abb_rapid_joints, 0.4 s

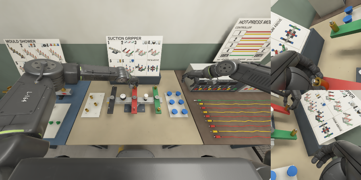R joints 108 76 -119 103 104 -42 -20, 508 -329 224, 0 1 -100, 77 64 0, 40, tips 13 13 105, 20 65 105, 5 66 105, -8 33 55, -18 32 50. L joints 89 24 -114 89 66 -32 36, 562 4 128, 0 0 -100, -71 71 0, 12, tips 13 -27 105, 20 -52 105, 6 -52 106, -9 -36 47, -18 -35 43. Torso joints 803. Base. Head 0 52. Camera 129 -2 646, 61 0 -79, 0 -100 0
T_ROB_R: MoveAbsJ [108.3,75.6,-119.1,103.3,104.2,-42.0,-20.2], vmax, fine, tool0;
T_ROB_R: g_MoveTo 39.9;
T_ROB_R: Set_thumb [12.6,13.2,104.6];
T_ROB_R: Set_index [20.0,65.4,104.8];
T_ROB_R: Set_middle [4.9,66.0,105.5];
T_ROB_R: Set_ring [-8.0,33.5,55.3];
T_ROB_R: Set_little [-17.9,32.4,49.6];
T_ROB_L: MoveAbsJ [88.9,23.9,-113.8,88.7,66.4,-32.4,35.7], vmax, fine, tool0;
T_ROB_L: g_MoveTo 12.1;
T_ROB_L: Set_thumb [12.6,-27.3,104.9];
T_ROB_L: Set_index [20.5,-51.6,105.1];
T_ROB_L: Set_middle [6.0,-52.5,105.6];
T_ROB_L: Set_ring [-8.7,-35.9,47.1];
T_ROB_L: Set_little [-18.3,-34.9,43.0];
Set_torso [803.5];
Set_base [0.0,0.0,0.0];
Set_head [-0.1,52.1];

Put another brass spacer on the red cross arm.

T_ROB_R: g_MoveTo 40.2;
T_ROB_R: Set_thumb [12.8,13.2,104.6];
T_ROB_R: Set_index [20.0,66.2,105.1];
T_ROB_R: Set_ring [-8.1,33.6,54.6];
T_ROB_R: Set_little [-17.8,32.5,49.7];
T_ROB_L: MoveAbsJ [89.7,24.2,-113.6,89.4,67.2,-33.0,35.4], vmax, fine, tool0;
T_ROB_L: g_MoveTo 16.9;
T_ROB_L: Set_thumb [12.6,-24.0,104.8];
T_ROB_L: Set_index [20.5,-55.8,105.1];
T_ROB_L: Set_middle [6.0,-56.9,105.6];
T_ROB_L: Set_ring [-9.0,-35.3,46.9];
T_ROB_L: Set_little [-18.0,-34.9,42.9];
Set_base [-0.1,0.1,0.0];
Set_head [0.0,52.0];
